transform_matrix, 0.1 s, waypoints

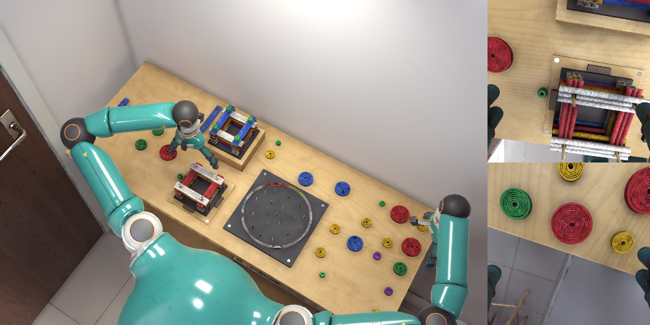R 550 -421 85, 1 0 -100, 92 40 1, 126, tips 0 -74 145, 12 72 146, -12 73 146. L 402 296 120, -1 0 -100, 12 -99 0, 126, tips 0 74 146, 12 -73 147, -12 -72 147. Base. Camera -199 -310 1612, 39 27 -88, 54 -84 -2
right matrix: -0.396 0.918 0.007 0.550 0.918 0.396 0.002 -0.421 -0.001 0.007 -1.000 0.085; gripper: 0.126; thumb: 0.000 -0.074 0.145; index: 0.012 0.072 0.146; middle: -0.012 0.073 0.146
left matrix: 0.992 0.124 -0.008 0.402 0.124 -0.992 -0.002 0.296 -0.008 0.001 -1.000 0.120; gripper: 0.126; thumb: 0.000 0.074 0.146; index: 0.012 -0.073 0.147; middle: -0.012 -0.072 0.147
base: 0.000 0.000 0.000

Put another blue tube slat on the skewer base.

right matrix: -0.396 0.918 0.007 0.549 0.918 0.396 0.001 -0.420 -0.002 0.007 -1.000 0.085; thumb: 0.000 -0.075 0.144
left matrix: 0.876 0.483 -0.010 0.418 0.483 -0.876 0.006 0.394 -0.006 -0.010 -1.000 0.111
base: 0.000 -0.001 0.000
